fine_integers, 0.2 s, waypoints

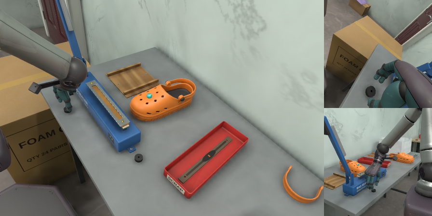R 367 13 843, 0 0 -100, 11 99 0, 43, tips 15 18 124, 24 76 126, 6 76 126, -10 41 66, -22 39 60. Camera 144 -644 1468, 54 47 -70, 73 -68 9
36687,1251,84254,1735,31347,10,4310,1514,1786,12428,2404,7579,12550,597,7613,12581,-956,4058,6576,-2168,3870,5961

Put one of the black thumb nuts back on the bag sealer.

36653,1265,82365,1736,31357,54,4351,1441,1755,12426,2405,7564,12547,689,7596,12583,-957,4058,6555,-2136,3878,5927
